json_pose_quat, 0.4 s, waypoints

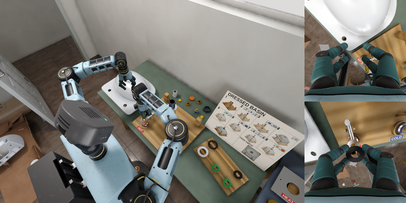R 369 164 184, -1 -1 -100, -22 -98 1, 28, tips 18 -22 131, 19 23 131, -19 24 131, -19 -24 131. L 411 372 248, 0 0 -100, 81 -59 0, 33, tips 19 25 131, 19 -25 131, -19 -25 131, -19 25 131. Base. Camera 111 -288 1013, 35 47 -81, 74 -67 -7
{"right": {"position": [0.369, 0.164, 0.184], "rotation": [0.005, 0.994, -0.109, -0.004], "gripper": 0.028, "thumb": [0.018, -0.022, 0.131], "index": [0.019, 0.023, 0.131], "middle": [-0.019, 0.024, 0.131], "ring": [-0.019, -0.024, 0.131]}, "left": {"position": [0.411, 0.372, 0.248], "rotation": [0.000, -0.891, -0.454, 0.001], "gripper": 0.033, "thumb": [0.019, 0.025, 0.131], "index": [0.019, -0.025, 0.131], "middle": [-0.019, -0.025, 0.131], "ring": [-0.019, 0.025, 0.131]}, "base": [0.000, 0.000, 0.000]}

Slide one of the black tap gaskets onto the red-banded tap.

{"right": {"position": [0.367, 0.171, 0.172], "rotation": [-0.001, 0.994, -0.109, -0.001], "gripper": 0.013, "thumb": [0.018, -0.020, 0.130], "index": [0.019, 0.018, 0.130], "middle": [-0.019, 0.018, 0.130], "ring": [-0.019, -0.019, 0.130]}, "left": {"position": [0.411, 0.371, 0.248], "gripper": 0.034}}
